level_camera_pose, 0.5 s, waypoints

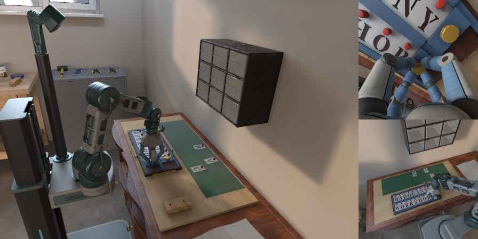R -111 715 1014, 0 100 0, 25 0 -97, 20, tips 0 -19 157, 20 0 157, 0 20 158, -19 0 157. Base. Camera 775, 2 43 90, 100 -4 0
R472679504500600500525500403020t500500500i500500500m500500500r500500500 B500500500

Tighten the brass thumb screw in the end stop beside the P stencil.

R472678504500600500469500405030t500494500i506500500m500506500r494500500
